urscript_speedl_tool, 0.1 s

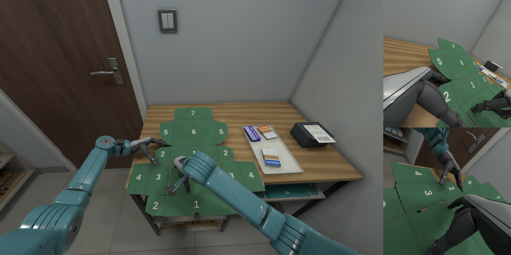R -37 536 296, 1 100 -2, -44 2 90, 71, tips 16 -11 124, 20 107 123, 6 43 75. L -134 521 401, 83 46 -32, -30 -11 -95, 96, tips 15 12 123, 21 -105 125, 4 -107 125. Base. Head -2 42. Camera 550, 0 67 74, 100 0 0

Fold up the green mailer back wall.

speedl(in_tool([-0.108, -0.031, -0.023, 0.00, 0.00, 0.00]), a=5) # right
rq_move(85) # right
set_thumb([0.000, 0.000, 0.000]) # right
set_index([-0.008, -0.016, 0.001]) # right
set_middle([0.000, 0.000, 0.000]) # right
speedl(in_tool([0.000, 0.000, 0.000, 0.00, 0.00, 0.00]), a=5) # left
rq_move(0) # left
set_thumb([0.000, 0.000, 0.000]) # left
set_index([0.000, 0.000, 0.000]) # left
set_middle([0.000, 0.000, 0.000]) # left
set_base([0.000, 0.000, 0.00])
set_head([0.00, 0.00])
